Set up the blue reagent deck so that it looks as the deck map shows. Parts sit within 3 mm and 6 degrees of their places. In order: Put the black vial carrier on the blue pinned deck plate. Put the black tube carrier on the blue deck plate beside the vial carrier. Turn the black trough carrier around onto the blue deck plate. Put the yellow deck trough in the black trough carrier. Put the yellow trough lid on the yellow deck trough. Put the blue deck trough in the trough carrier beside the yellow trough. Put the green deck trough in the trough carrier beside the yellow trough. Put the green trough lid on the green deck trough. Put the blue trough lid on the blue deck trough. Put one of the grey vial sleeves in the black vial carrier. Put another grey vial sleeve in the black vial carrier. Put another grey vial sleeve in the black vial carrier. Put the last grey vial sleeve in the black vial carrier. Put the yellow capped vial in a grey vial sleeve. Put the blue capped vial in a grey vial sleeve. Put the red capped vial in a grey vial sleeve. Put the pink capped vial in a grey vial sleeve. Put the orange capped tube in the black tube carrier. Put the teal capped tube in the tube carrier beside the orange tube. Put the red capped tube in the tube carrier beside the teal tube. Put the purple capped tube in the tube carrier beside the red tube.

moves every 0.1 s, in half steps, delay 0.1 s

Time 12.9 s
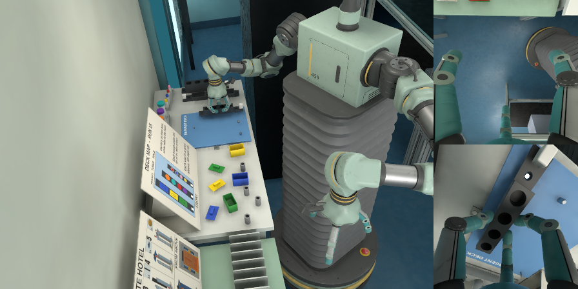C543 R473772605501600505508505400032t500470646i516513644m484513643e534735629 L554717391500600500442500582142t500582647i571459647m429459647e624669393

R502508499e501508491
R503510501e502506493
R503510501e502506495
R501508502e502506493
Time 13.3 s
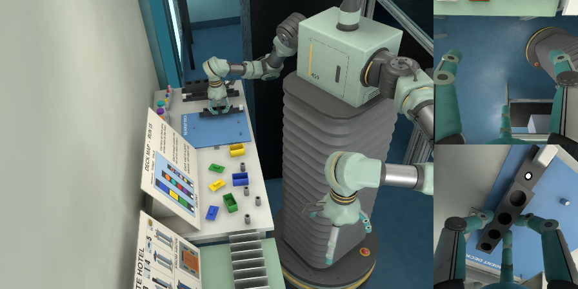C543 R473774605501600505508505400032t500470646i516513644m484513643e535737627 L554717391500600500442500582142t500582647i571459647m429459647e624669393

R501506502e502504495
Re499502498
hold
hold
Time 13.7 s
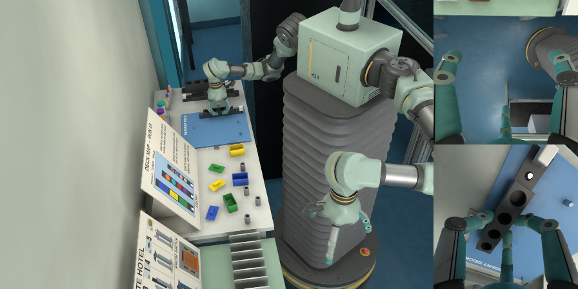C543 R473775606501600505508505400032t500470646i516513644m484513643e535738626 L554717391500600500442500582142t500582647i571459647m429459647e624669393

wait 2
Rt500507498i497496498m503496498
R503498501t500499500i499500500m501500500
R503496501t500499500i501501500m499501500
R503494501t500498500i503501500m497501500
Rt500497500i504501500m496501500
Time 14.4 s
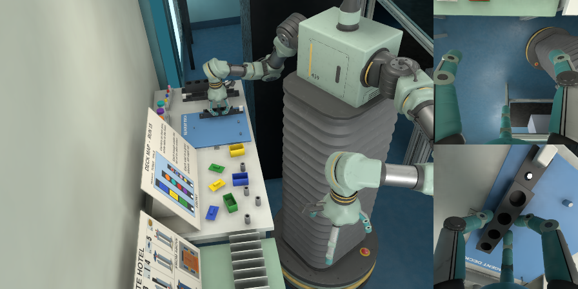C543 R473775606501600505508505400034t500468647i516514644m484514644e535738627 L554717391500600500442500582142t500582647i571459647m429459647e624669393

R501492502t500492499i512505501m489504501
R501480502t500487500i518508502m482508502e490490508
R500466504t500491500i516507502m484507502e483476524
R496448517i511504502m489504502e474448551
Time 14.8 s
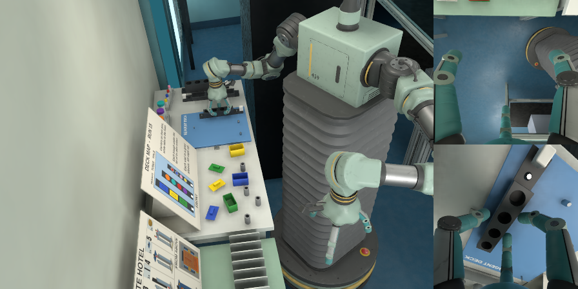C543 R474774606501600505508505400054t500460646i527519645m473518645e535737628 L554717391500600500442500582142t500582647i571459647m429459647e624669393

R488440537t500499500m494501501e472424573
R477450567t500499500e480424570
R467470592498500501500i502500500e491438555
R460488612496502501500e499452541
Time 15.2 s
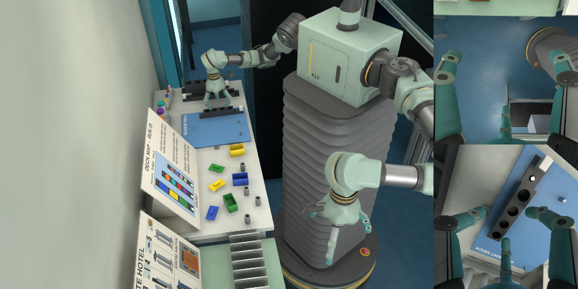C543 R472765611501600506508505400072t500455646i538523647m462522647e531726639 L554717391500600500442500582142t500582647i571459647m429459647e624669393

R456496620496502501500e497454536
R455496622496502501500e489458528
R455498622e483460522
R455496622496500501500
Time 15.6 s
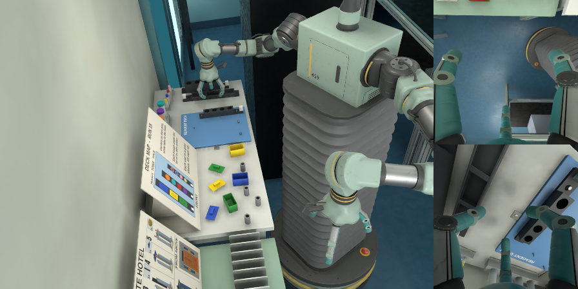C543 R464764631501600503507503400073t500455646i539522647m462522646e531717645 L554717391500600500442500582142t500582647i571459647m429459647e624669393

R456498624
R458496619499500503500e456488491
R463498609499502503500e453480495
R470496584e460472501
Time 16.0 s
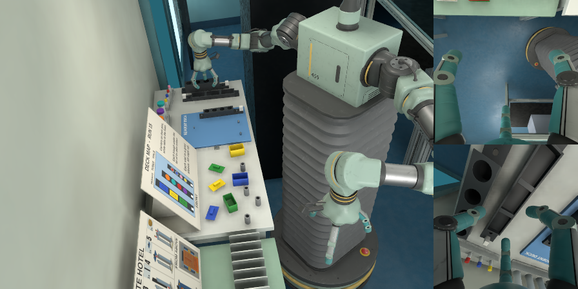C543 R456764653501600500507500400073t500455646i539522647m462522646e525713647 L554717391500600500442500582142t500582647i571459647m429459647e624669393

R480498559e470470505
R490496530
R498496511
hold
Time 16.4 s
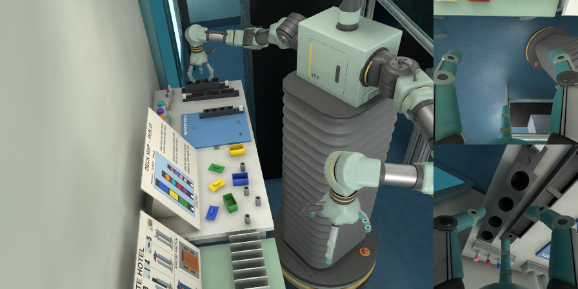C543 R451764665500600500506500400073t500455646i539522647m462522646e519708647 L554717391500600500442500582142t500582647i571459647m429459647e624669393

hold
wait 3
R504498499
hold
hold
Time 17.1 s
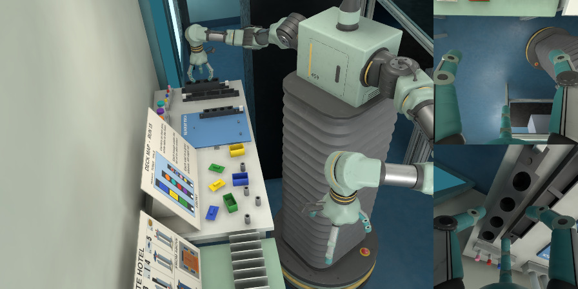C543 R451764665500600500506500400073t500455646i539522647m462522646e519708647 L554717391500600500442500582142t500582647i571459647m429459647e624669393

hold
R503502497
R503510497500498500500
R503522497
R504532499
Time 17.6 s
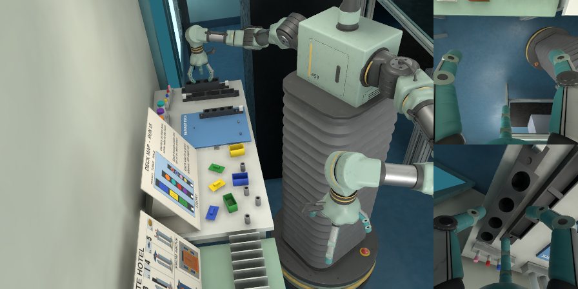C543 R451765665500600500506500400073t500455646i539522647m462522646e519709647 L554717391500600500442500582142t500582647i571459647m429459647e624669393

R503540501
R503540501
R503532501
R504522500e496516489
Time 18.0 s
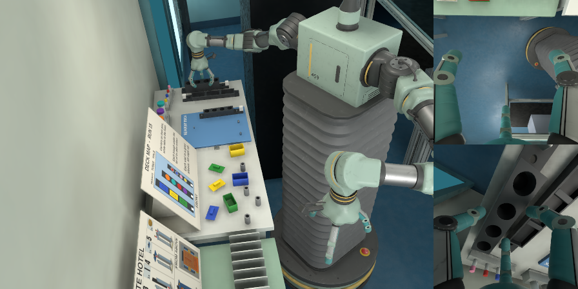C543 R451772665500600500507500400073t500455646i539522647m462522646e519711645 L554717391500600500442500582142t500582647i571459647m429459647e624669393

hold
R502502499
hold
hold
hold
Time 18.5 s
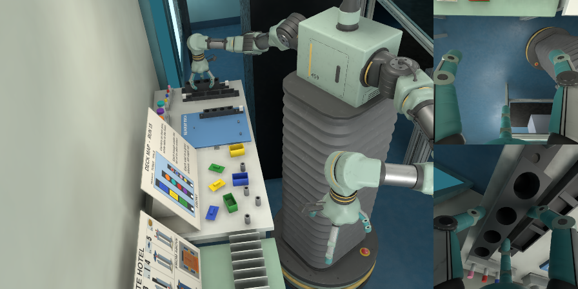C543 R451775665500600500507500400073t500455646i539522647m462522646e518713644 L554717391500600500442500582142t500582647i571459647m429459647e624669393

Rt500508500i493496500m507496500
Rt500512500i490494500m510494500
Rt500512500i490494500m510494500
Rt500502500i496498500m503498500
Rt500505498i494496498m506496498
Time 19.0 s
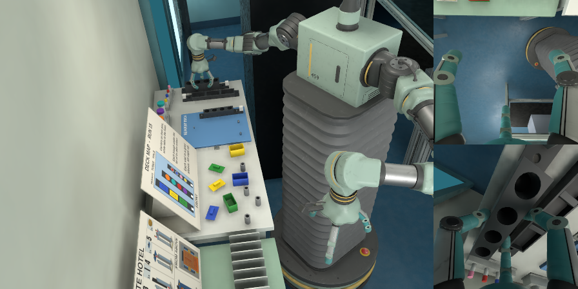C543 R451774665500600500507500400056t500463647i531518647m470518647e518713644 L554717391500600500442500582142t500582647i571459647m429459647e624669393

Rt500512496i487491495m513491495
Rt500517494i483489492m518488492
Ri487489494m514489494
R502488499t500521493i489488495m512487494
R502472499t500521494i491487496m509487495
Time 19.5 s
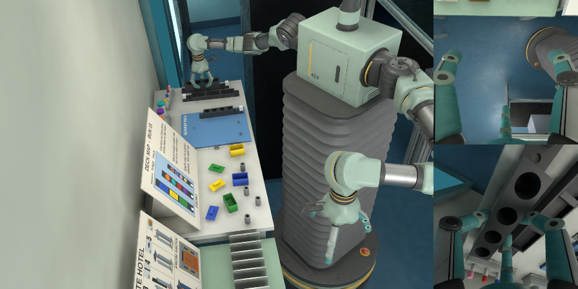C543 R451775665500600500507500400045t500464646i522517644m478517644e518713644 L554717391500600500442500582142t500582647i571459647m429459647e624669393

R504446494t500519494i492487496m509486495
R507414484
R512400459i493486495m508485495e520464529
R519408428e523468527
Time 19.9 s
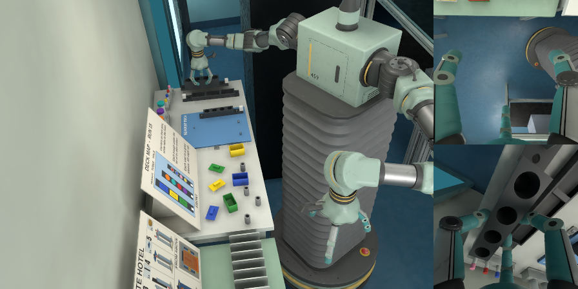C543 R452768664500600500506500400045t500464646i522516645m478516644e520710646 L554717391500600500442500582142t500582647i571459647m429459647e624669393

R525434398i493486496m507485496e525480520
R531464381e524486517
R534484371i494486496m506485496e515490511
R535494369497498499500e507490508
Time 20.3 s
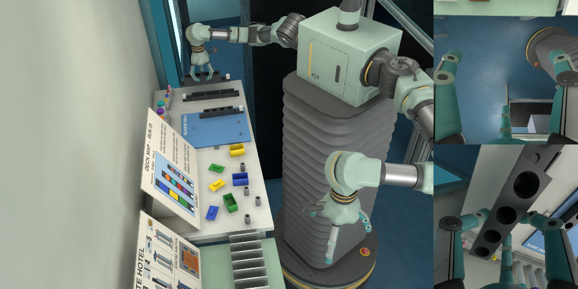C543 R455755649499600501507501400045t500463647i523515645m478515645e525706650 L554717391500600500442500582142t500582647i571459647m429459647e624669393

R534496367i495486496m505485495e495488504
R534496367e484484502
R534496367i496486496m505484495e470480499
R534496367e457476495
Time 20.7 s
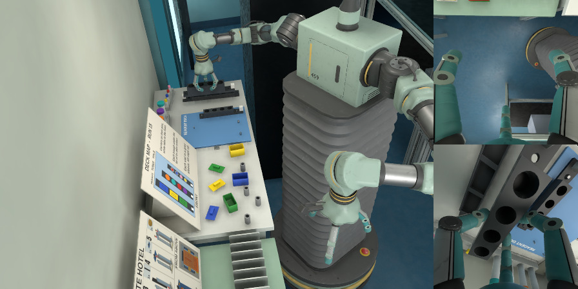C543 R460755626500600501508501400045t500463647i523515645m478514645e525705651 L554717391500600500442500582142t500582647i571459647m429459647e624669393

R529494382t500521493i497486496m504485495e441436503
R523494405e428392508
R519494426500498500500e424370508
R518496435e424386493
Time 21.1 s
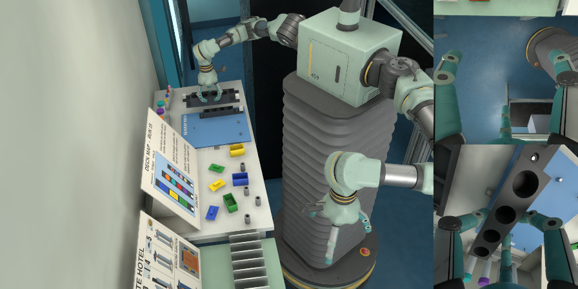C543 R465755605500600501508501400045t500462647i523514645m478514645e517695652 L554717391500600500442500582142t500582647i571459647m429459647e624669393

R518496431498498501500t500521494i486492494m514491494e422406476
R522494423e415410462
R522496423
R518498442t500520494i492489495m510487494
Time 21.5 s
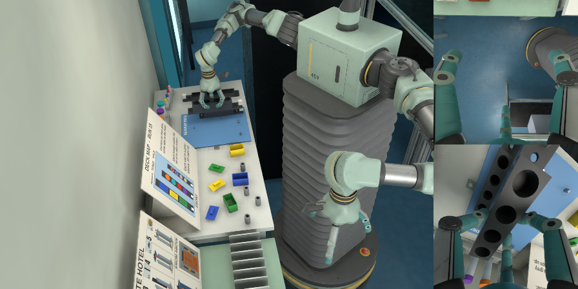C543 R468755593500600501508501400042t500463647i519515644m480516644e504676650 L554717391500600500442500582142t500582647i571459647m429459647e624669393

R510508466
R505530490i495488495m507486494
R502548499
R503554503i495488496m506485495e470492471
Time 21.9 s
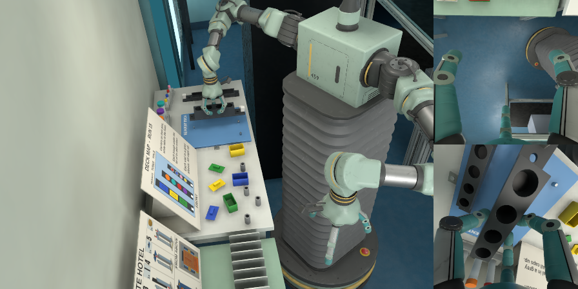C543 R470758584500600500508500400040t500463647i518515644m482516644e494669644 L554717391500600500442500582142t500582647i571459647m429459647e624669393

R503540501e476500477
R503520501e489502487
Re495500493
R502494499i496488496m505485495
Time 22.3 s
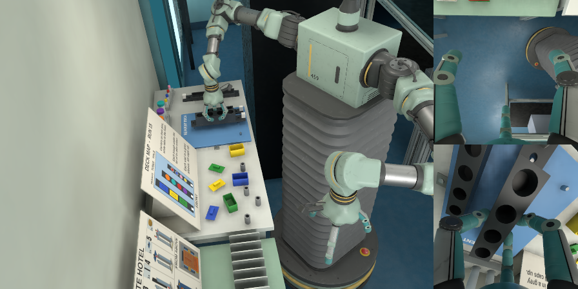C543 R470767585500600500508500400040t500463647i518515644m482515644e490669640 L554717391500600500442500582142t500582647i571459647m429459647e624669393

hold
hold
Ri497488496m504485495
R500496500503502497500
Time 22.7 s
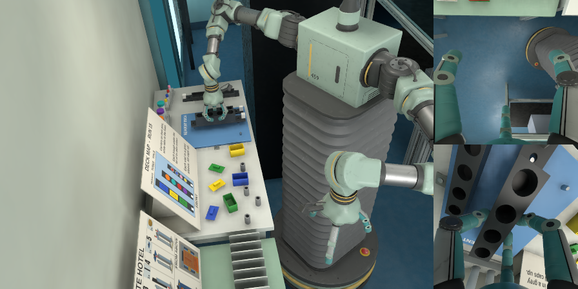C543 R470766585500600500508500400040t500463647i518514644m482515644e490669640 L554717391500600500442500582142t500582647i571459647m429459647e624669394

R499496498504502494500e485498482
R499498496506504493500t500521493i498488497
R499500496506504493500e481504479 Le496502501
R499502498i499488498m503485496
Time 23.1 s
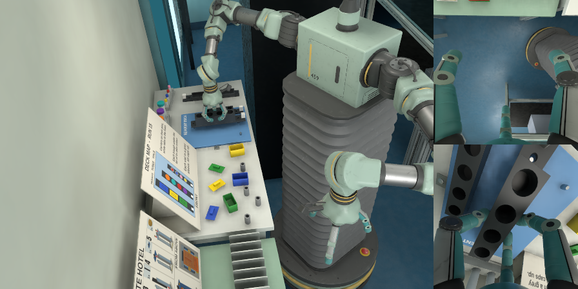C543 R469767584502600502507502400040t500462647i518514643m482515644e488668638 L554717391500600500442500582142t500582647i571459647m429459647e624669393

R503504501
R503506501
R503506501
R503508501t500522493i499488497m502484496
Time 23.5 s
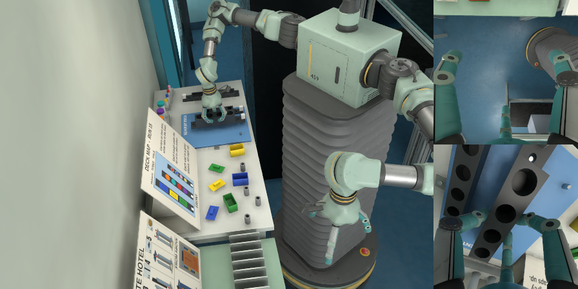C543 R469768584504600504506503400040t500462647i519514644m482515644e487669637 L554717391500600500442500582142t500582647i571459647m429459647e624669393

R503508501e497508493
R502508499e499510496
R502506499i500488497m502484496e498514494
R503506501
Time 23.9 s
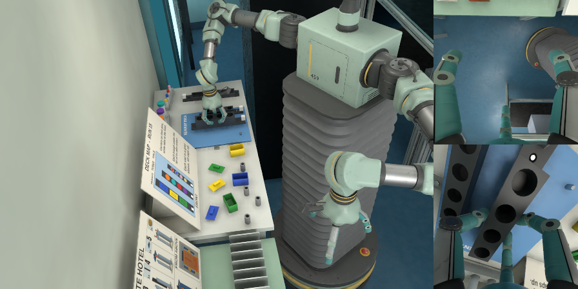C543 R469770584504600504506503400040t500462647i518514644m481514644e486670636 L554717391500600500442500582142t500582647i571459647m429459647e624669394

R503506501
Ri501487498m502485496
hold
hold
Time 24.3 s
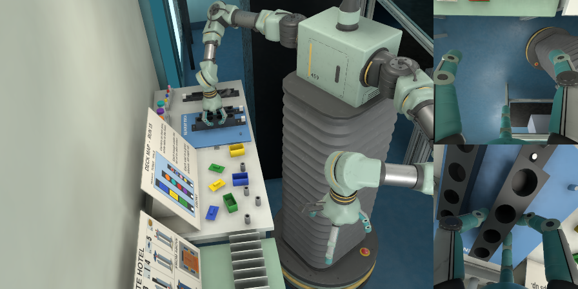C543 R469772584504600504506503400040t500462647i518514644m481514644e486671636 L554717391500600500442500582142t500582647i571459647m429459647e624669394

R503496501t500519494i501490498m502488497
Rt500508498i500496499m501496499
Rt500499500i501500500m499500500
R503494501t500498500i502501500m498501500
R503492501t500498500i503501500m497501500
R503490501t500497500i504501500m496501500
R503478501t500492500i516507502m484506502
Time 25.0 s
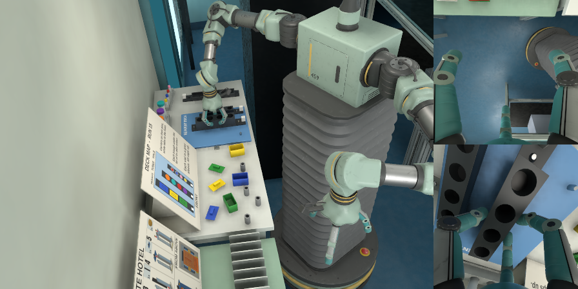C543 R469772584504600504506504400045t500459647i520515644m480516644e486671636 L554717391500600500442500582142t500582647i571459647m429459647e624669394

R503462501t500494499i516506502m484506502
R502434499t500499500
R502414499t500503500i506502501
R503416501t500503500
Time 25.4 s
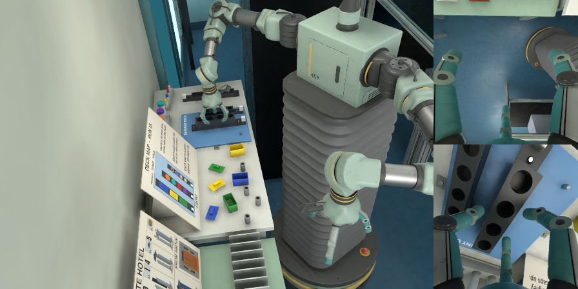C543 R469766584504600504506503400070t500453647i535521646m465522646e488670638 L554717391500600500442500582142t500582647i571459647m429459647e624669394

R503436501
R503464501m499500500
hold
hold
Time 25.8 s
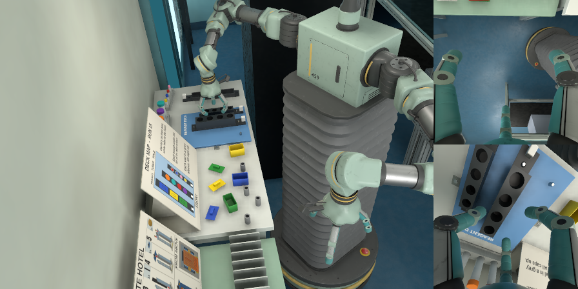C543 R469754584504600504506503400071t500456647i537522647m463522646e493669642 L554717391500600500442500582142t500582647i571459647m429459647e624669394

hold
hold
R495498504500512500500t500496500i504502500m496502501
R487498509500526500500
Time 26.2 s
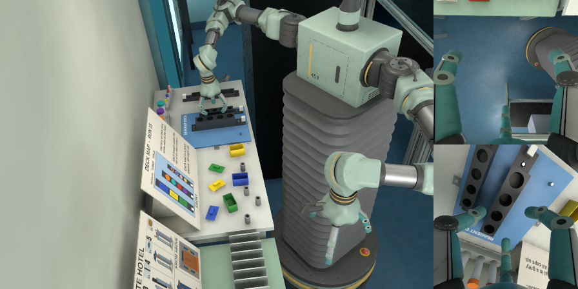C543 R469754584504600504506504400071t500456647i537522647m463522646e493669642 L554717391500600500442500582142t500582647i571459647m429459647e624669393

R467498519500550500500
R451498528498568501500
R433496537499582503500
R425496544499586503500
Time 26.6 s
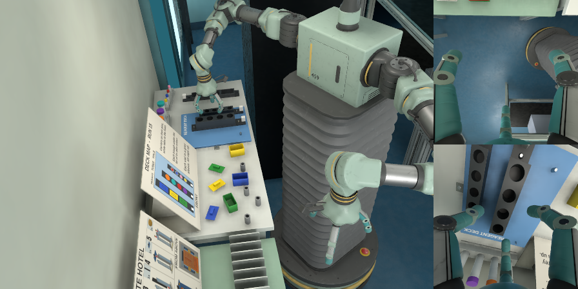C543 R464754587505600503481504402079t500452647i541524647m459524647e493669643 L554717391500600500442500582142t500582647i571459647m429459647e624669394

R421498550501588502500
R420498553501588502500
R424498557501588502500
R427496560501586502500
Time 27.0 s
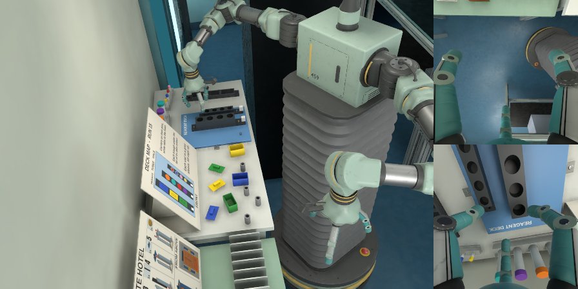C543 R450754595505600500433503426079t500452647i541524647m459524647e493668643 L554717391500600500442500582142t500582647i571459647m429459647e624669394

R434496568501586504500
R441496574501586504500
R455498584501588504500
R470496589501588502500
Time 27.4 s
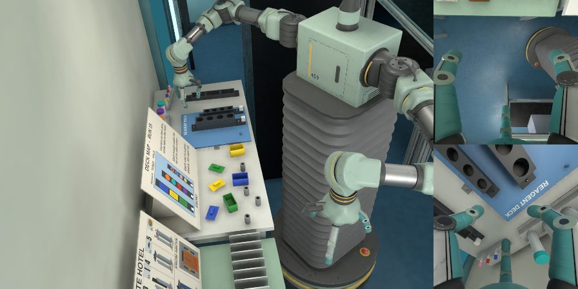C543 R438754607503600498405503470079t500452647i541524647m459524647e492668642 L554717391500600500442500582142t500582647i571459647m429459647e624669394

R496496594501586502500
R517496594503586501500
R537498591503586501500
R550498584503588501500e560504539
